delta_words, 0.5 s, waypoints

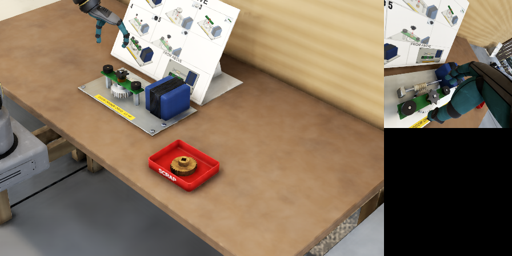R -212 883 1648, 0 100 0, 97 0 -24, 65, tips 13 0 105, 20 78 105, 6 78 105. Base. Camera 1058, 1 58 81, 100 -2 0

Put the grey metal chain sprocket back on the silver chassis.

R left 1 up 2 away 1 tipaway 0 open 1t500500500i500500500m500500500
